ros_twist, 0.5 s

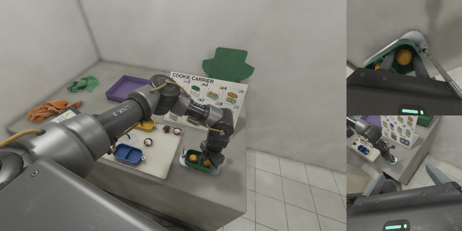R 433 -313 426, 45 55 -71, 77 -63 0, 110. L 492 22 32, 0 0 -100, -62 -79 0, 51. Base. Camera 123 34 710, 62 29 -73, 43 -90 0

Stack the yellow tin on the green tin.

right_twist: {linear: {x: 0.000, y: 0.000, z: 0.000}, angular: {x: 0.00, y: 0.00, z: 0.00}}
right_gripper: {position: 0.110}
left_twist: {linear: {x: 0.000, y: 0.001, z: 0.083}, angular: {x: 0.00, y: 0.00, z: 0.00}}
left_gripper: {position: 0.051}
cmd_vel: {linear: {x: 0.000, y: 0.000}, angular: {z: 0.000}}
